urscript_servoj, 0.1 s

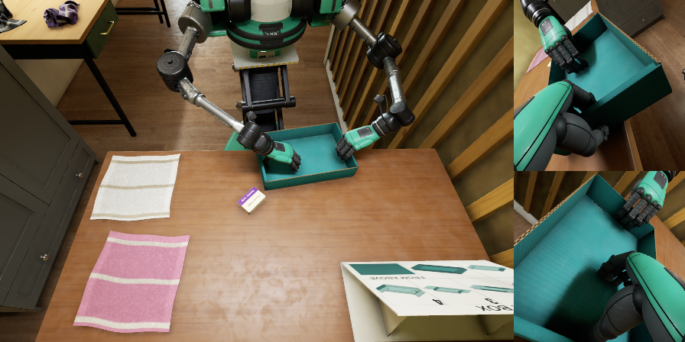R joints 81 32 -84 74 -71 59 122, 548 -42 16, 0 2 -100, 1 100 2, 76, tips 16 -3 121, 21 90 125, 4 88 125, -13 90 121, -27 92 108. L joints 59 45 -50 75 -76 78 107, 537 200 22, 0 -13 -99, -2 99 -13, 3, tips 15 -39 122, 21 -57 124, 5 -58 123, -13 -59 120, -28 -63 110. Torso joints 230. Base. Camera 1051 -212 774, -54 9 -84, 17 99 0
servoj([1.4207, 0.5536, -1.4717, 1.2933, -1.2348, 1.0295, 2.1277]) # right
rq_move(52) # right
set_thumb([0.016, -0.003, 0.121]) # right
set_index([0.021, 0.090, 0.125]) # right
set_middle([0.004, 0.088, 0.125]) # right
set_ring([-0.013, 0.090, 0.121]) # right
set_little([-0.027, 0.092, 0.108]) # right
servoj([1.0256, 0.7928, -0.8645, 1.3128, -1.3236, 1.3539, 1.8591]) # left
rq_move(246) # left
set_thumb([0.015, -0.039, 0.122]) # left
set_index([0.021, -0.057, 0.124]) # left
set_middle([0.005, -0.058, 0.123]) # left
set_ring([-0.013, -0.059, 0.120]) # left
set_little([-0.028, -0.063, 0.110]) # left
set_torso([0.230])
set_base([0.000, 0.000, 0.0000])

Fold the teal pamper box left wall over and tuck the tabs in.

servoj([1.4181, 0.5380, -1.4914, 1.2712, -1.2501, 1.0401, 2.1328]) # right
rq_move(29) # right
set_thumb([0.017, -0.007, 0.120]) # right
set_middle([0.004, 0.096, 0.127]) # right
servoj([1.0303, 0.7886, -0.8625, 1.3103, -1.3206, 1.3537, 1.8618]) # left
rq_move(255) # left
set_thumb([0.020, -0.070, 0.105]) # left
set_index([0.019, -0.037, 0.114]) # left
set_middle([0.005, -0.048, 0.119]) # left
set_ring([-0.012, -0.054, 0.119]) # left
set_little([-0.028, -0.059, 0.110]) # left
set_base([0.000, 0.000, -0.0004])
